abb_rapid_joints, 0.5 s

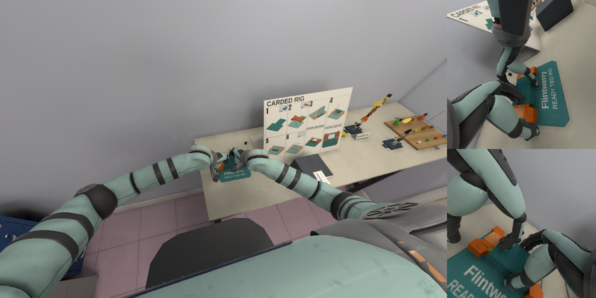R joints 13 37 -36 110 29 -69 75, 435 -168 18, 8 21 -98, 100 -3 8, 56, tips 12 5 104, 18 73 105, 3 73 105. L joints 53 16 -70 86 52 -62 43, 413 -102 33, 1 0 -100, -56 83 0, 53, tips 13 -7 104, 18 -72 105, 3 -72 105. Torso joints 309. Base. Head -15 51. Camera 95 -20 629, 56 -16 -81, -26 -97 2
T_ROB_R: MoveAbsJ [13.3,36.7,-35.9,110.4,28.8,-68.7,75.1], vmax, fine, tool0;
T_ROB_R: g_MoveTo 55.7;
T_ROB_R: Set_thumb [12.3,4.9,104.4];
T_ROB_R: Set_index [17.9,73.3,105.3];
T_ROB_R: Set_middle [3.4,73.1,105.2];
T_ROB_L: MoveAbsJ [52.8,15.7,-69.9,86.5,51.6,-61.8,42.8], vmax, fine, tool0;
T_ROB_L: g_MoveTo 52.7;
T_ROB_L: Set_thumb [12.7,-6.7,104.1];
T_ROB_L: Set_index [17.9,-72.0,104.8];
T_ROB_L: Set_middle [3.2,-72.1,104.7];
Set_torso [309.3];
Set_base [0.0,0.0,0.0];
Set_head [-14.9,51.1];

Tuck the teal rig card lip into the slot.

T_ROB_R: g_MoveTo 40.7;
T_ROB_R: Set_thumb [12.4,11.3,104.5];
T_ROB_R: Set_index [18.0,69.6,105.4];
T_ROB_R: Set_middle [3.4,70.7,105.0];
T_ROB_L: MoveAbsJ [53.2,15.4,-70.0,86.3,52.5,-63.0,43.1], vmax, fine, tool0;
T_ROB_L: g_MoveTo 53.5;
T_ROB_L: Set_thumb [13.0,-7.2,104.5];
T_ROB_L: Set_index [17.9,-75.0,105.7];
T_ROB_L: Set_middle [3.2,-71.9,105.1];
Set_base [0.1,0.2,0.0];
